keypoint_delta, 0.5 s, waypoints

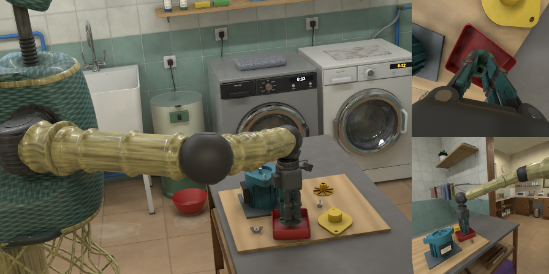R 175 860 1558, 0 100 0, 23 0 -97, 21. Camera 934, -3 36 93, 100 9 0

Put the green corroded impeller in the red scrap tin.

R498529500506501480496501521
